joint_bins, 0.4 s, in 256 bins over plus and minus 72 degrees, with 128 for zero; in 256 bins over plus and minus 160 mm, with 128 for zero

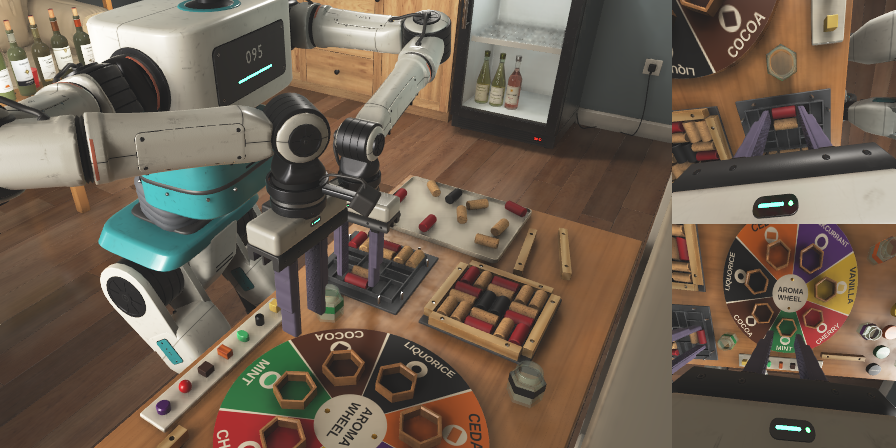R joints 120 64 -116 116 -78 86 -122, 400 -300 167, 0 0 -100, -17 -99 0, 40. L joints 91 5 -106 100 -91 74 0, 358 -39 36, 0 0 -100, -100 8 0, 52. Torso joints 290. Base. Camera 688 -773 668, -38 75 -55, 89 45 -1

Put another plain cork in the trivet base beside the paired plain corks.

128 128 128 128 128 128 128 79 132 138 131 130 132 131 119 103 128 128 128 128
